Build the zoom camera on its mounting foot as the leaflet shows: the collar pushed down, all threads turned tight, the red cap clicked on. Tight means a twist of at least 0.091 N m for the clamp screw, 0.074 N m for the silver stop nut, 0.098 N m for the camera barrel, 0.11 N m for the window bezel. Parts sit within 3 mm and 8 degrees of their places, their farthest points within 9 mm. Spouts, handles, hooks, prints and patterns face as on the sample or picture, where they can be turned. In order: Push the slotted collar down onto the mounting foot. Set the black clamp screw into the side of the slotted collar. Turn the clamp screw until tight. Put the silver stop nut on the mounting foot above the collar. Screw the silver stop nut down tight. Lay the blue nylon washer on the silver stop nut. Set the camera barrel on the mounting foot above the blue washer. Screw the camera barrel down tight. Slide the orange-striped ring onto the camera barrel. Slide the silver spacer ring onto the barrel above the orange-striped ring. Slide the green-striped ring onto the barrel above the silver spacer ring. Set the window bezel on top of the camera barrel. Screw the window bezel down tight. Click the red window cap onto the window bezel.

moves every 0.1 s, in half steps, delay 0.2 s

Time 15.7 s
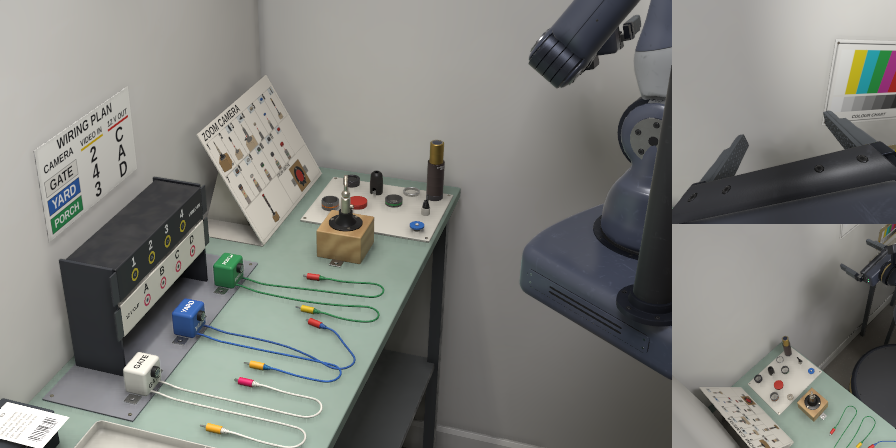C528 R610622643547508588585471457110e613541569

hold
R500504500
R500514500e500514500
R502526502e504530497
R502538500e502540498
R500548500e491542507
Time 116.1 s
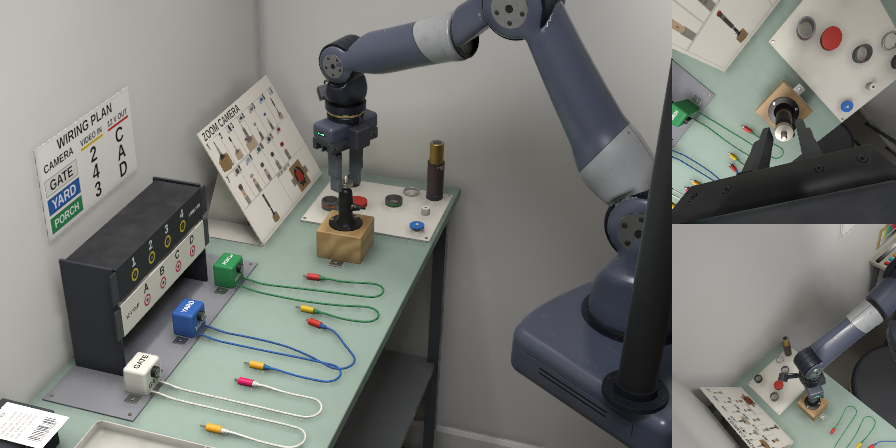C528 R507694640502600500570499571026e569597598

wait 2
R502498500500500500496
R502498500500506500500
R502498500500532500500
R502498500500560500500
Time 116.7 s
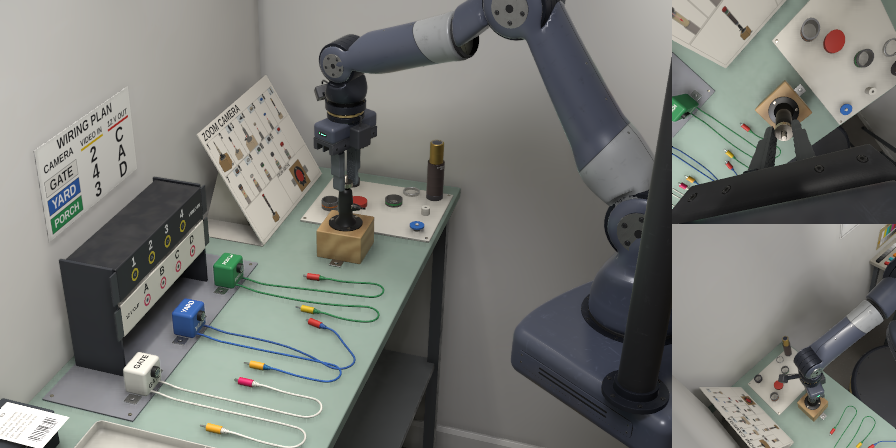C528 R507694640502600500571499570024e569597598

R502498500500582502500
R502498500502594502500
R502498500500600500500
R502498500500600502500
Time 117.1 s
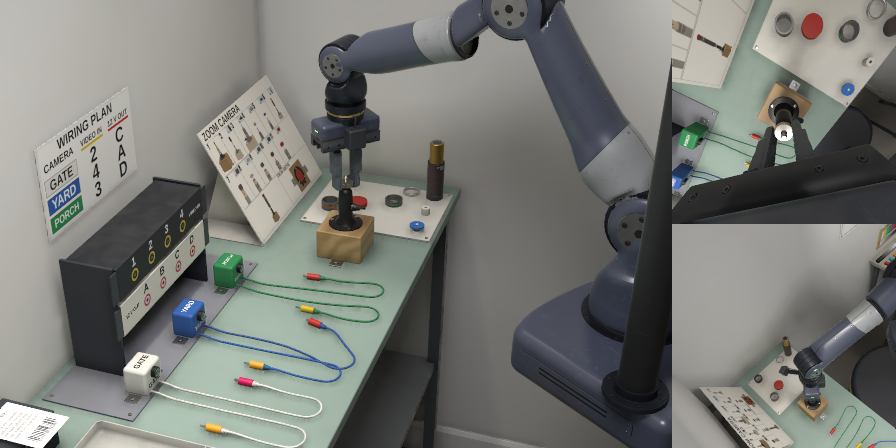C528 R507694640502600500596498529024e569597598

R502498500502598502500
R502498500500600500500
R502498500500600500500
R502498500502600502500
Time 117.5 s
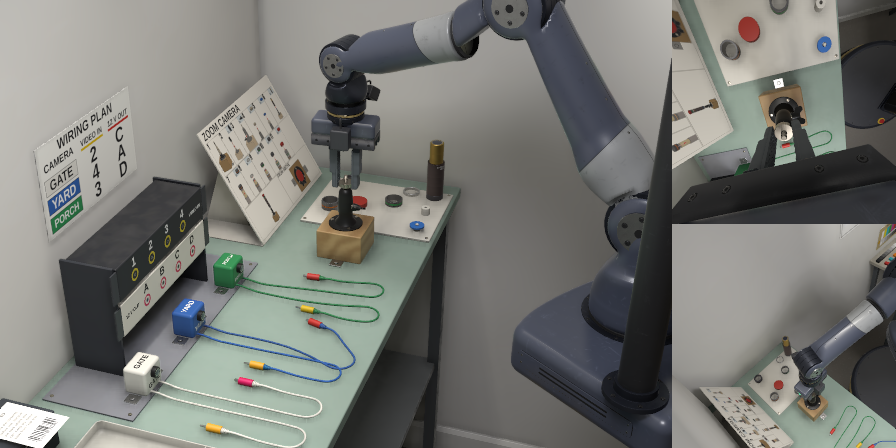C528 R507694640502600500589498455024e569597598

R502500500502600502500
R502500500500598500500
R502500500500598500500
R502500500502600502500
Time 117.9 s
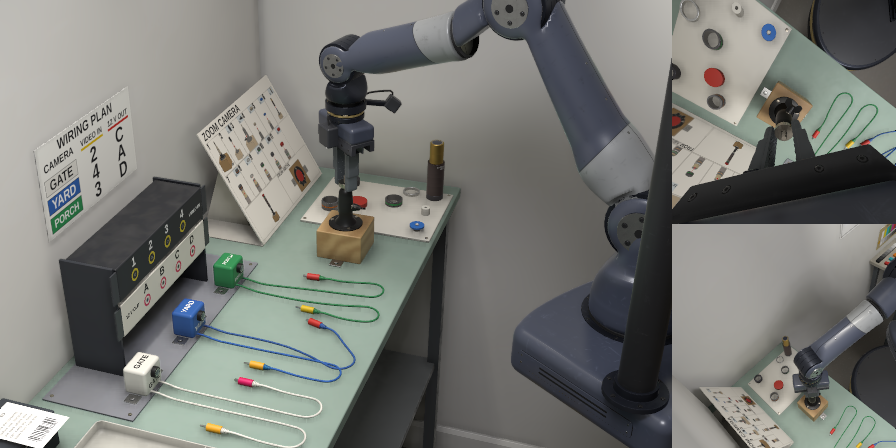C528 R507694640502600499534499406024e569598598

R502500500502600502500
R502500500502600500500
R502500500502602500500
R502500500502600500500
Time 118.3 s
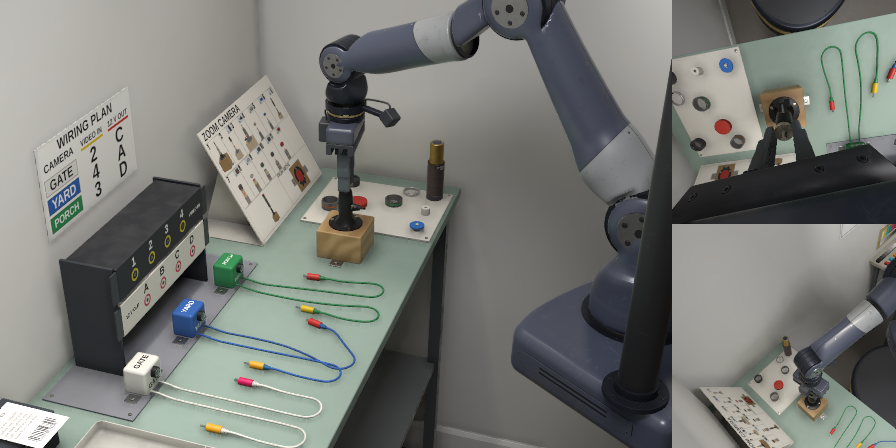C528 R507694640502600499460500408024e569597598

R502500500502600500500
R502500500502598500500
R502500500502600500500
R502500500500600500500
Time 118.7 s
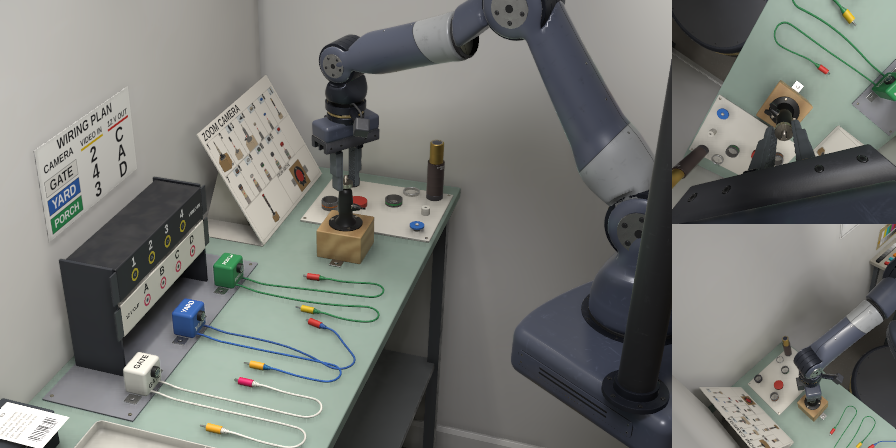C528 R507694640502600500408502461024e569597598

R502500500500600502500
R502500500502596502500
R502498498500464500500
hold
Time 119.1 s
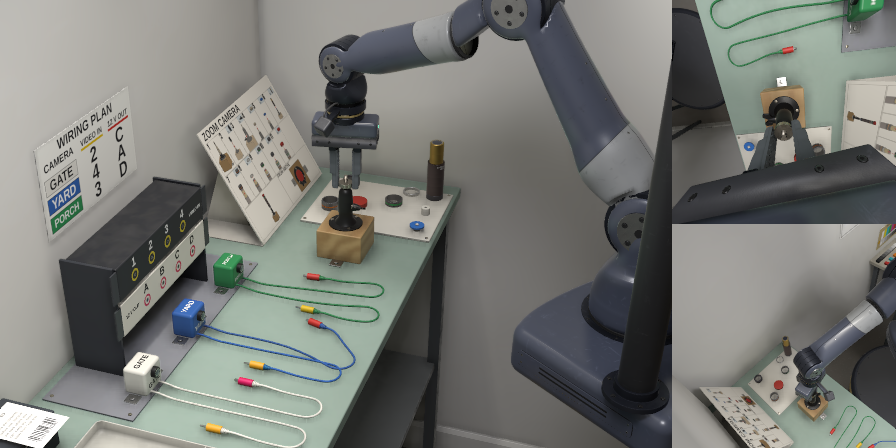C528 R507694640502600500406502533025e569597598

hold
hold
hold
R502498500500516498500
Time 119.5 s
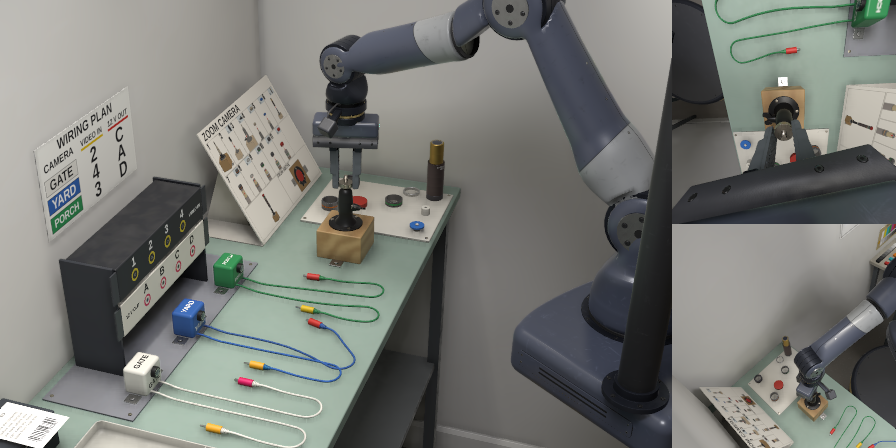C528 R507694640502600500400502509024e569597598

R502498500500532498500
R502498500500536500500
R502498500500536500500
R502498500500534500500
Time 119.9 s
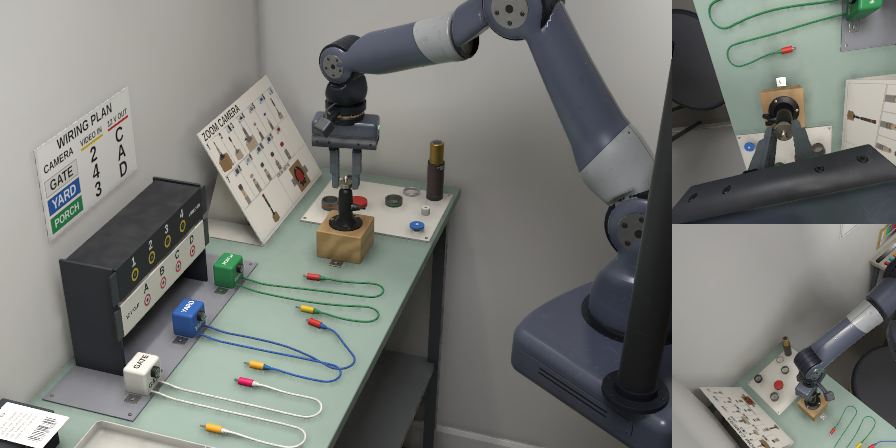C528 R507694640502600500403502523024e569597598

R502498498500526500500
R502498498500516500500
hold
hold
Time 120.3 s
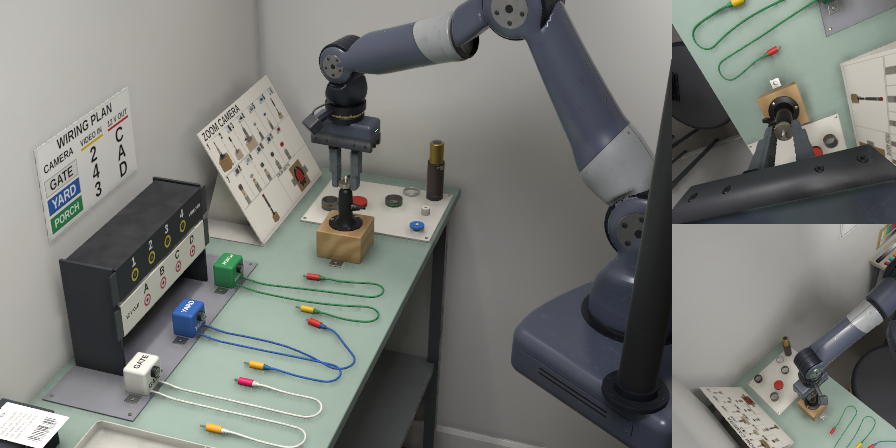C528 R507694640502600500410502544024e569597598

R502498500500500500514
hold
hold
hold
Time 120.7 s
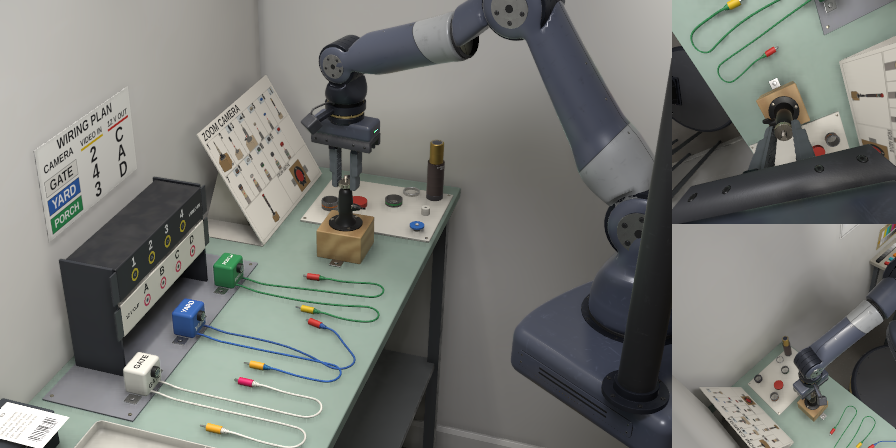C528 R507694640502600500410502545030e569597598

hold
hold
R502480498
R504462501500502502506
R517456506499514508500
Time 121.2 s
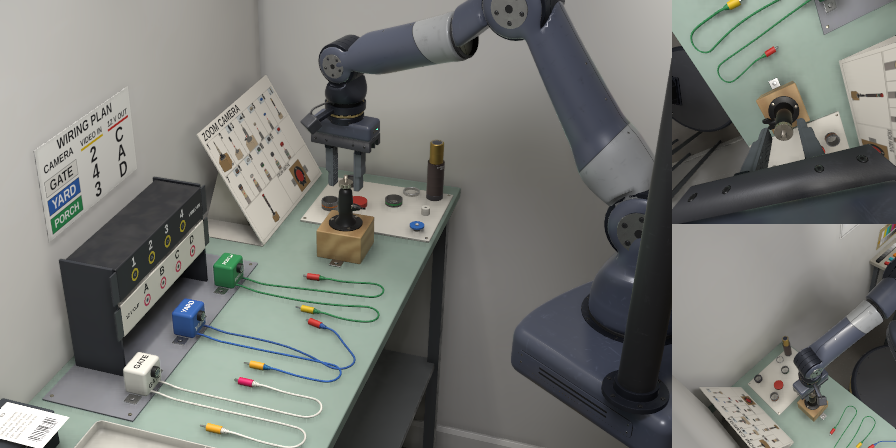C528 R507693640502600500411502545038e569597598

R535464512498526518500
R552494519497538526500
R563526524494546531500
R567540525490550533500
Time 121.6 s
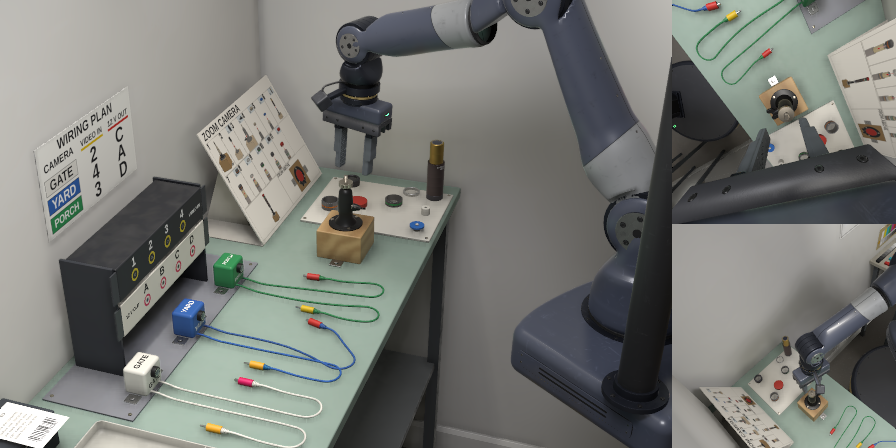C528 R513687642490600499421493560044e579591596

R567540525486548534500
R569540525484548534500
R569540527482548534500
R567538525478546533500
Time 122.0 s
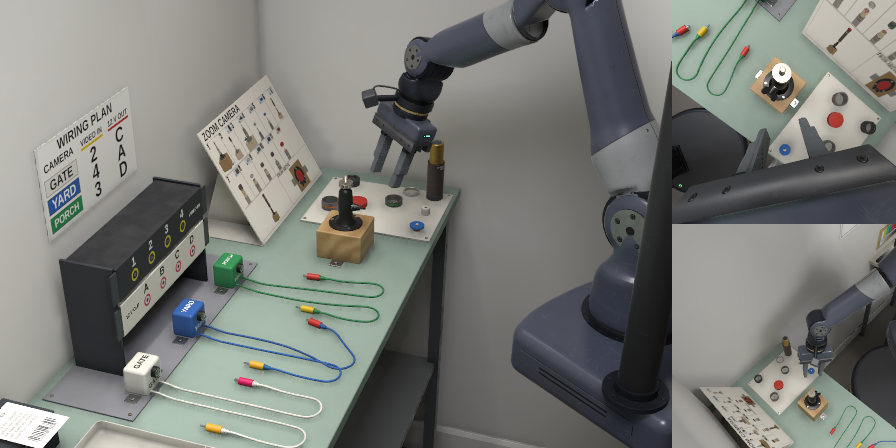C528 R528696648464593497452484586044e590587599

R565540524474542533500
R561542524472540531500
R552540521474534527500
R527536513483522520500
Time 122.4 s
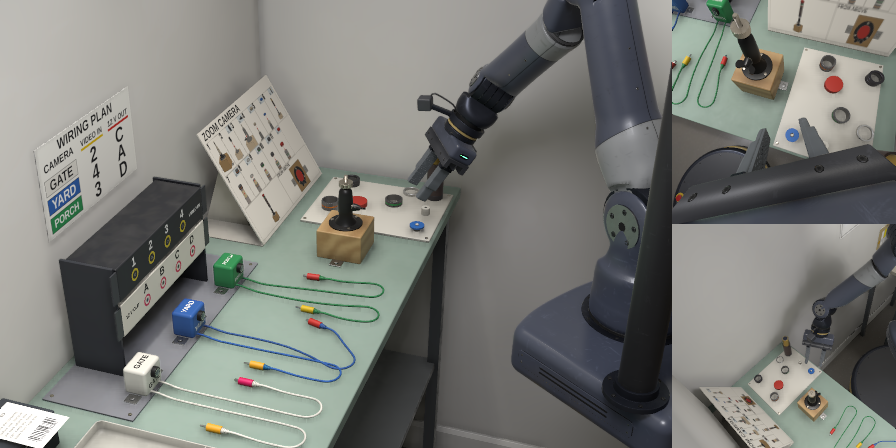C528 R542705653441581496486494599044e597590609

R503532506491510509500
R494518499496504501500
hold
R500500498
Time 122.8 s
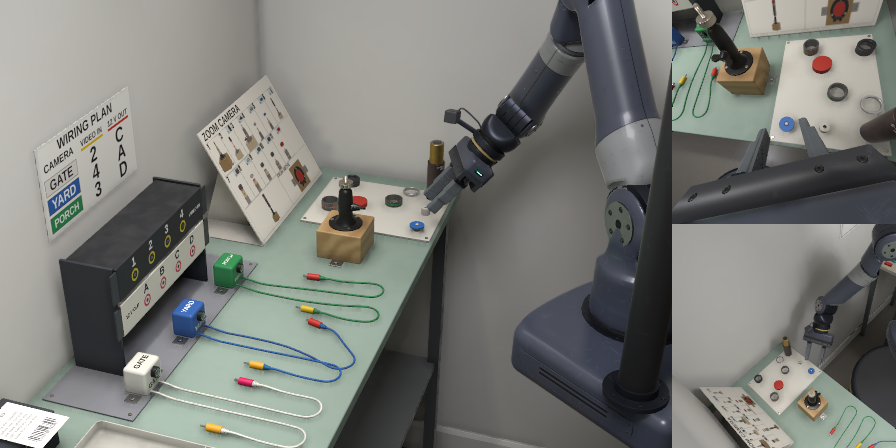C528 R544711655434575496498503600044e598595617

hold
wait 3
R492512499
R484526500
R478534499
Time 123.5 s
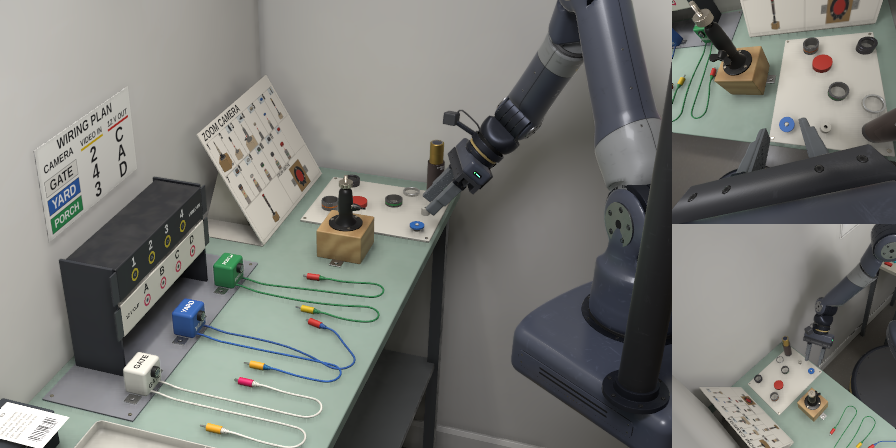C528 R543713655434575497498503600044e598595617

R478536499
R480532499
R488524500
R494512499
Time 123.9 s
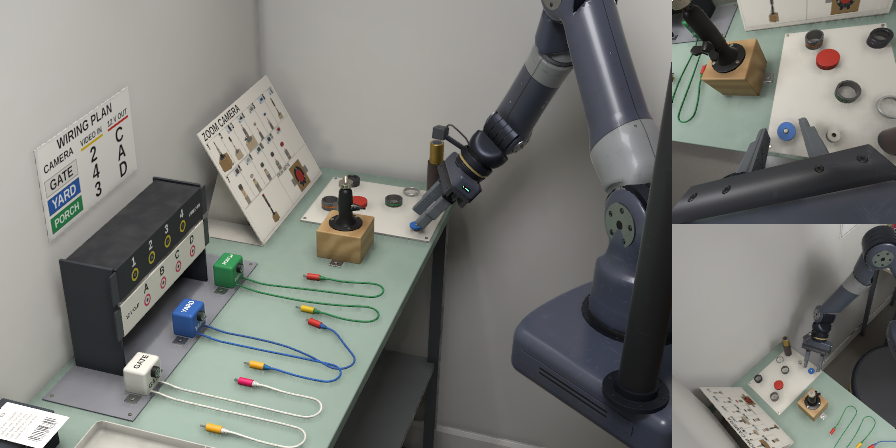C528 R539720655434575496498503600044e593601622

hold
hold
hold
R502498498500500500479
hold
